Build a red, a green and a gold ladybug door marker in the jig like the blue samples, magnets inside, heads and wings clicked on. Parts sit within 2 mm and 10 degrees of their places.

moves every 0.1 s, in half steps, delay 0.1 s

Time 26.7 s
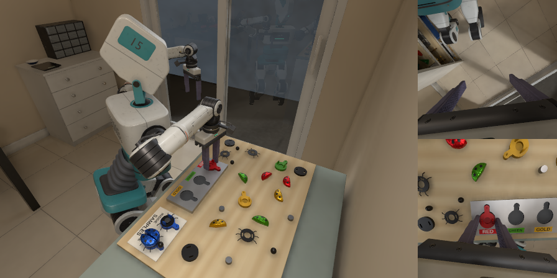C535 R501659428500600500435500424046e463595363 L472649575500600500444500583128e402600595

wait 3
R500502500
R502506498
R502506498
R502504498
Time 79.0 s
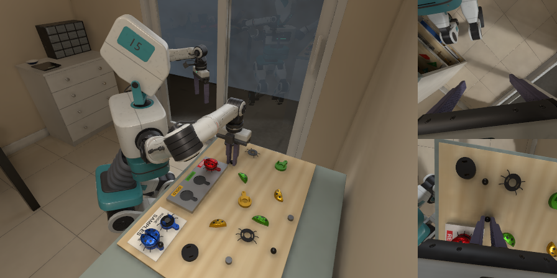C535 R523664436500600500587500451016e484590373 L486649565500600500456500590128e419600595

hold
R500478500
R500456500500494500500
R498448498500472500500
R496450496500450500500
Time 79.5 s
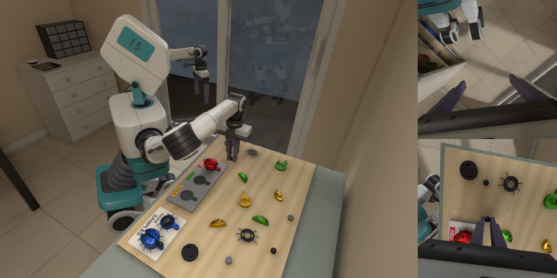C535 R523656436500600500591500459016e482589373 L486649565500600500456500590128e419600595

R491456491500436502500
R485462487498428502500
R481472481500426500500
R480480476500426500500
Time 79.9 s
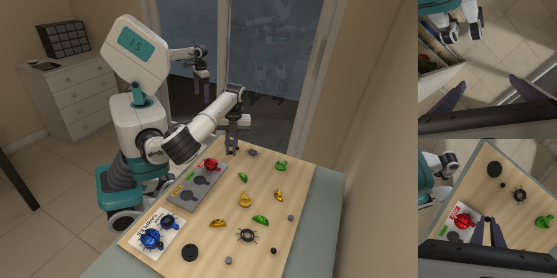C535 R520648433500600500600500510016e482592369 L486649565500600500456500590128e419600595

R476490474500426500500
R474496474498426500500
R472502472498426500500
R470508472498428502500
